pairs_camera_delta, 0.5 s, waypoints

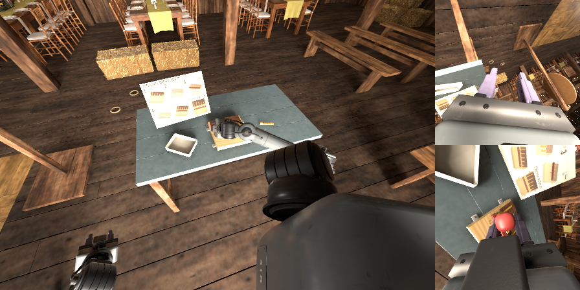R -14 -103 868, -31 -19 93, 1 -98 -19, 32. L -405 321 533, -57 -1 82, -82 -8 -57, 44. Head -80 53. Camera 820, 0 -60 -80

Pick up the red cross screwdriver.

R: position x=-127 y=+64 z=-81 rotation rx=-22.5 ry=-28.9 rz=+12.2 grip=-32 | L: position x=+28 y=-78 z=+8 rotation rx=-22.8 ry=-2.6 rz=+57.6
